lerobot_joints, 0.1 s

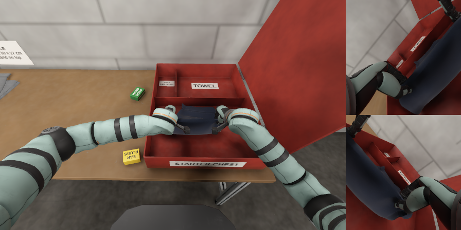R joints 20 32 -26 111 34 -82 59, 497 -193 932, 19 0 -98, 98 8 19, 3, tips 14 27 105, 18 43 106, 3 42 105. L joints 54 25 -68 97 38 -93 105, 499 7 931, 19 0 -98, -98 9 -19, 2, tips 13 -26 104, 18 -41 105, 3 -41 106. Torso joints 341. Base. Head 0 49. Camera 92 -1 1466, 63 0 -78, 0 -100 0
{"right_j1.pos": 19.9, "right_j2.pos": 31.7, "right_j3.pos": -25.9, "right_j4.pos": 110.8, "right_j5.pos": 33.8, "right_j6.pos": -82.0, "right_j7.pos": 59.3, "right_grip.pos": 4, "right_thumb_x.pos": 14.0, "right_thumb_y.pos": 26.7, "right_thumb_z.pos": 104.5, "right_index_x.pos": 18.2, "right_index_y.pos": 42.7, "right_index_z.pos": 105.7, "right_middle_x.pos": 3.3, "right_middle_y.pos": 42.4, "right_middle_z.pos": 105.5, "left_j1.pos": 54.5, "left_j2.pos": 25.4, "left_j3.pos": -68.2, "left_j4.pos": 97.4, "left_j5.pos": 38.1, "left_j6.pos": -92.8, "left_j7.pos": 105.1, "left_grip.pos": 2, "left_thumb_x.pos": 12.9, "left_thumb_y.pos": -26.3, "left_thumb_z.pos": 104.4, "left_index_x.pos": 18.1, "left_index_y.pos": -40.6, "left_index_z.pos": 105.0, "left_middle_x.pos": 2.8, "left_middle_y.pos": -40.8, "left_middle_z.pos": 105.9, "t1.pos": 340.6, "forward.pos": 0.0, "left.pos": 0.0, "turn_left.pos": 0.0, "pan.pos": 0.1, "tilt.pos": 48.6}

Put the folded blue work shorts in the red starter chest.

{"right_j1.pos": 18.8, "right_j2.pos": 31.5, "right_j3.pos": -26.4, "right_j4.pos": 110.4, "right_j5.pos": 34.7, "right_j6.pos": -83.2, "right_j7.pos": 59.4, "right_grip.pos": 0, "right_thumb_x.pos": 18.8, "right_thumb_y.pos": 67.2, "right_thumb_z.pos": 81.2, "right_index_x.pos": 14.0, "right_index_y.pos": 14.2, "right_index_z.pos": 87.5, "right_middle_x.pos": 4.6, "right_middle_y.pos": 28.3, "right_middle_z.pos": 96.6, "left_j1.pos": 53.9, "left_j2.pos": 25.4, "left_j3.pos": -69.4, "left_j4.pos": 97.3, "left_j5.pos": 39.7, "left_j6.pos": -92.6, "left_j7.pos": 105.7, "left_grip.pos": 0, "left_thumb_x.pos": 18.7, "left_thumb_y.pos": -67.1, "left_thumb_z.pos": 81.3, "left_index_x.pos": 13.3, "left_index_y.pos": -13.5, "left_index_z.pos": 87.0, "left_middle_x.pos": 5.5, "left_middle_y.pos": -24.9, "left_middle_z.pos": 95.7, "t1.pos": 341.5, "forward.pos": 0.0, "left.pos": -0.1, "turn_left.pos": 0.0, "pan.pos": 0.2, "tilt.pos": 48.5}
